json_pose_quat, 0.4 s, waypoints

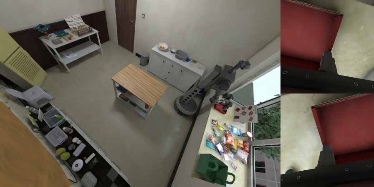R 480 -73 694, 14 0 -99, -2 100 0, 0. L 476 126 695, 14 0 -99, -2 100 -1, 0. Base. Camera -523 -1715 2180, -24 50 -83, 80 59 12
{"right": {"position": [0.480, -0.073, 0.694], "rotation": [0.072, -0.009, 0.997, 0.001], "gripper": 0.000}, "left": {"position": [0.476, 0.126, 0.695], "rotation": [0.071, -0.010, 0.997, -0.003], "gripper": 0.000}, "base": [0.000, 0.000, 0.000]}

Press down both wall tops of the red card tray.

{"right": {"position": [0.480, -0.074, 0.680], "rotation": [0.071, -0.009, 0.997, 0.000]}, "left": {"position": [0.477, 0.127, 0.679], "rotation": [0.071, -0.009, 0.997, -0.001]}}
